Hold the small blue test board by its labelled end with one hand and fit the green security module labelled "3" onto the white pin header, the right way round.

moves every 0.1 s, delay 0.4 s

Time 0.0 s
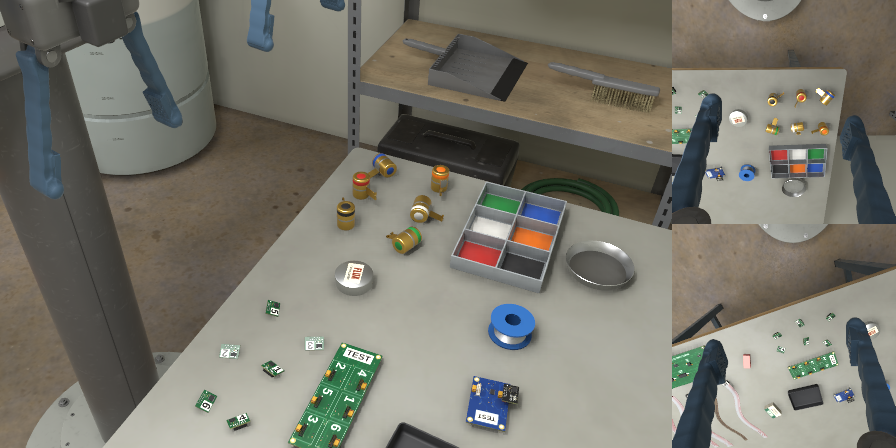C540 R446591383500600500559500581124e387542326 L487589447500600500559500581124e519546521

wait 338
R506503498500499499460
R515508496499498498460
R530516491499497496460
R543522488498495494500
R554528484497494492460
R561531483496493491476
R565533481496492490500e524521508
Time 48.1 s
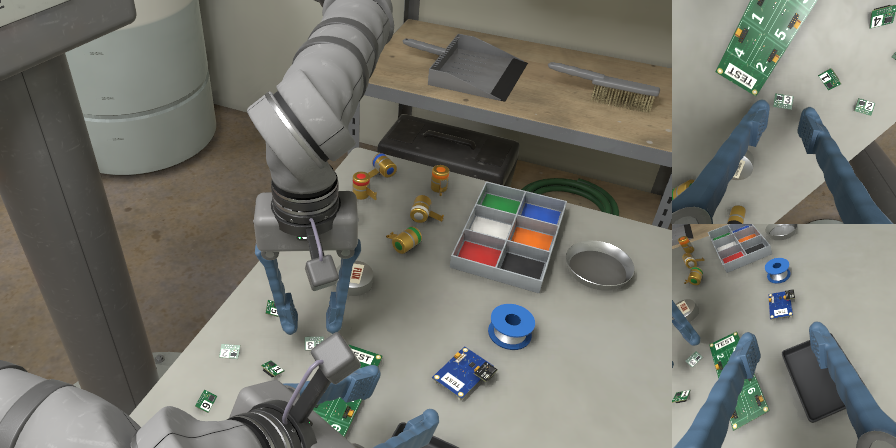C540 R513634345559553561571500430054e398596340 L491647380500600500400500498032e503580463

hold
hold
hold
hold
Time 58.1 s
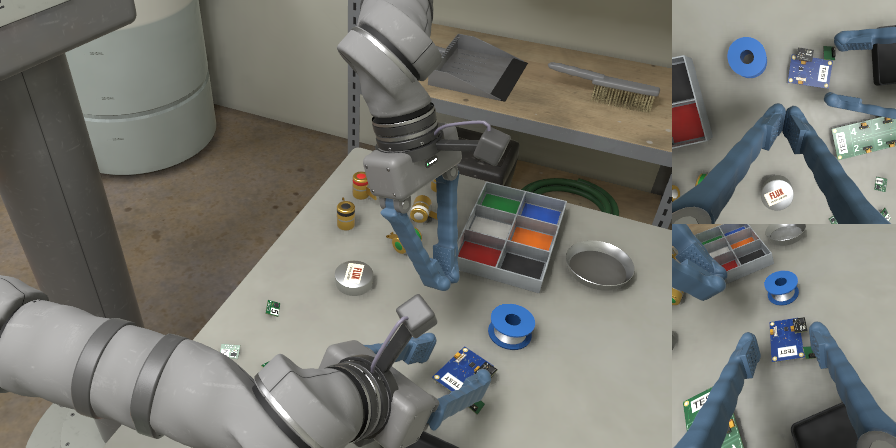C540 R529645364559553561571500430054e412599352 L528636385525594476429501429000e515574484

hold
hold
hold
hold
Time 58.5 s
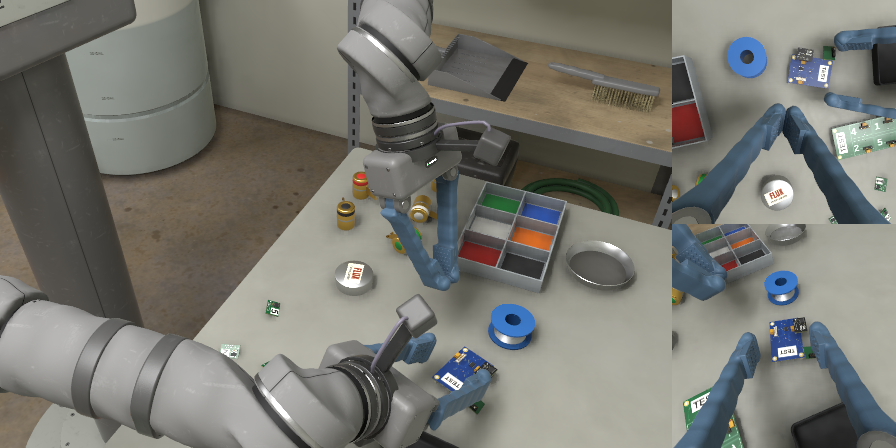C540 R529645364559553561571500430054e412599352 L528636385525594476429501429000e515574484

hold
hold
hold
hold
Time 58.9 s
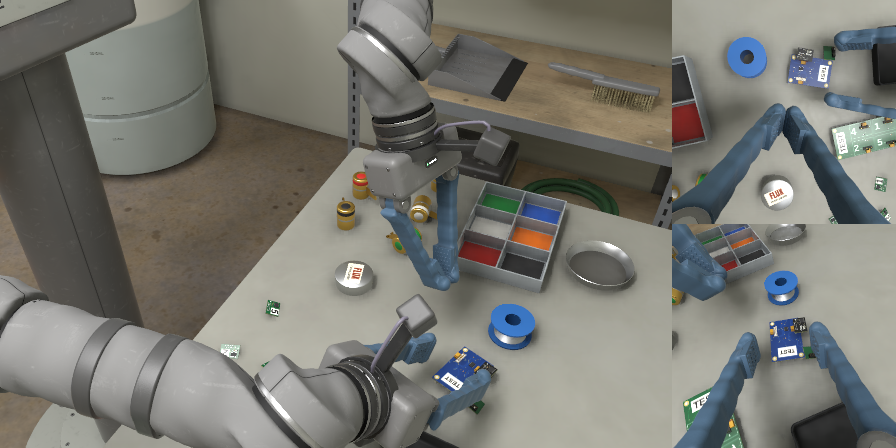C540 R529645364559553561571500430054e412599352 L528636385525594476429501429000e515574484

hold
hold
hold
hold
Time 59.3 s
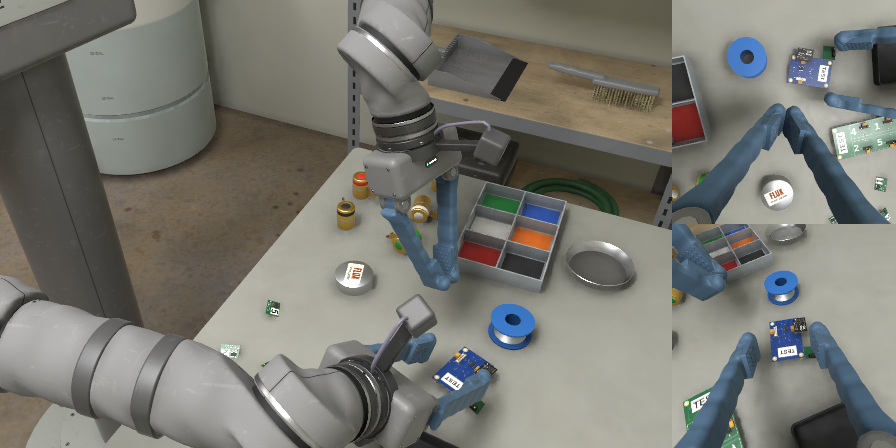C540 R529645364559553561571500430054e412599352 L528636385525594476429501429000e515574484

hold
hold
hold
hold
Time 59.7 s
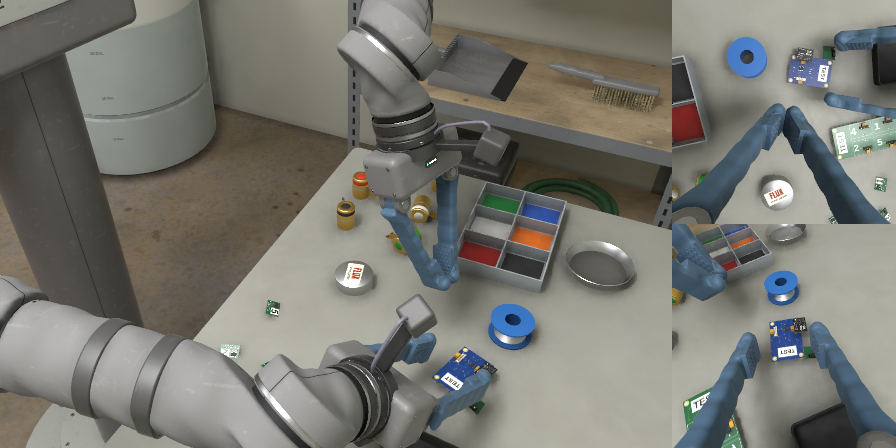C540 R529645364559553561571500430054e412599352 L528636385525594476429501429000e515574484

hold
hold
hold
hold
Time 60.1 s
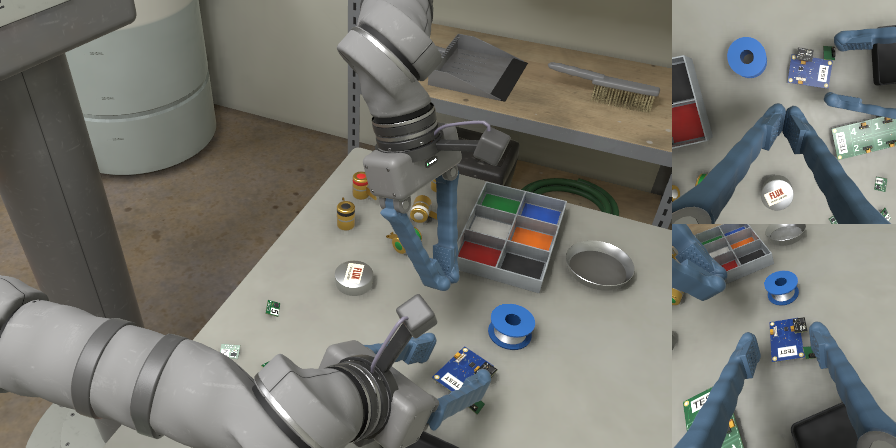C540 R529645364559553561571500430054e412599352 L528636385525594476429501429000e515574484

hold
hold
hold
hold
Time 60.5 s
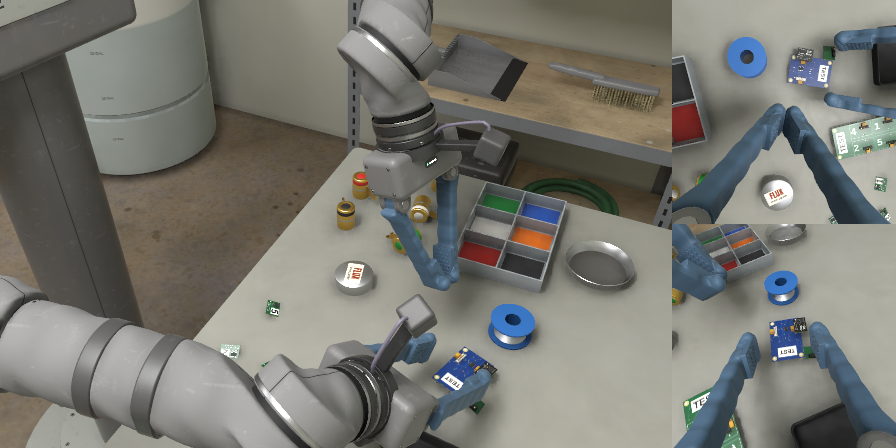C540 R529645364559553561571500430054e412599352 L528636385525594476429501429000e515574484

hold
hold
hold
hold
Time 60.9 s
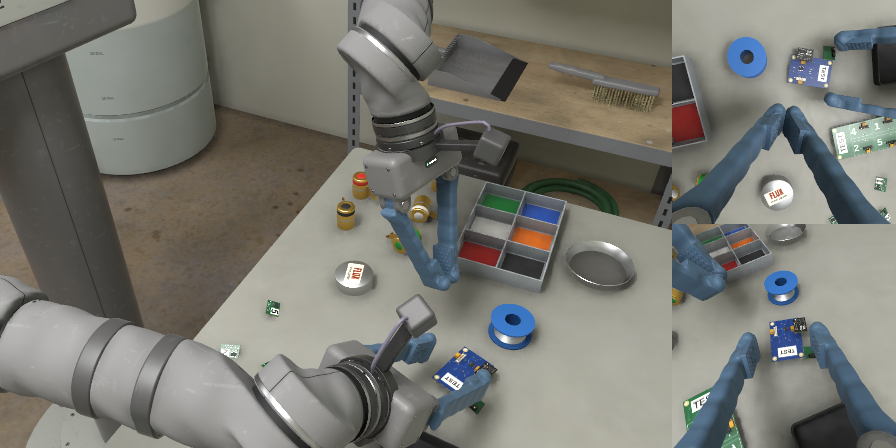C540 R529645364559553561571500430054e412599352 L528636385525594476429501429000e515574484

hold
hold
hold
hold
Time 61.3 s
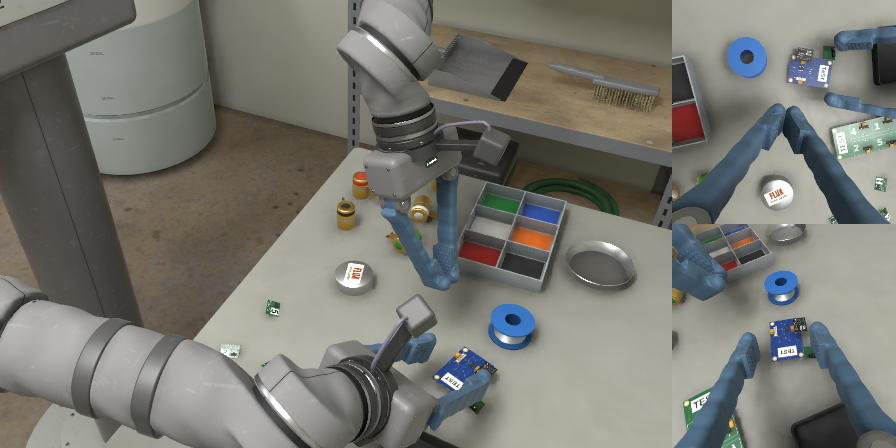C540 R529645364559553561571500430054e412599352 L528636385525594476429501429000e515574484

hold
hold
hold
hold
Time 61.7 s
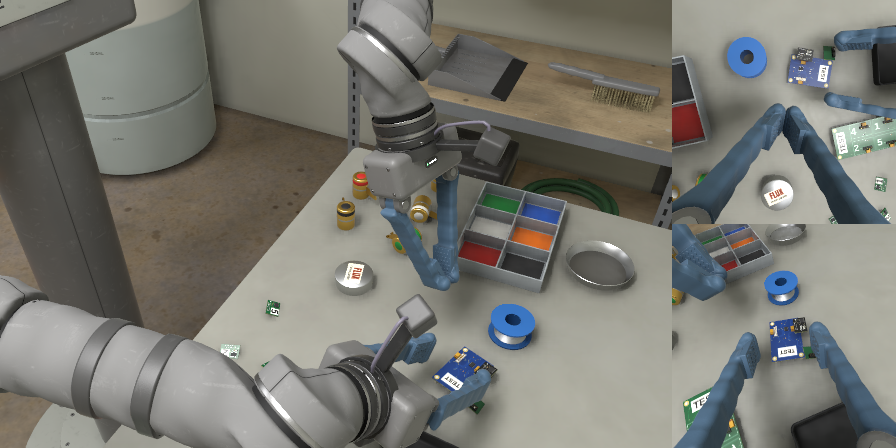C540 R529645364559553561571500430054e412599352 L528636385525594476429501429000e515574484

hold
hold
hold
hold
